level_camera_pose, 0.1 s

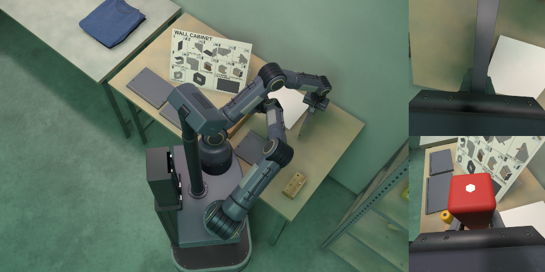R 126 1706 1049, -48 64 60, 78 0 63, 42. L 453 1784 1024, -1 100 0, -87 0 50, 16. Base. Camera 1924, -4 89 45, 100 4 0
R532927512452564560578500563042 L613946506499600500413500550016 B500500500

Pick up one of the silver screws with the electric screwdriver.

R539926502467564569590500543032 L613946506500600500413500550000
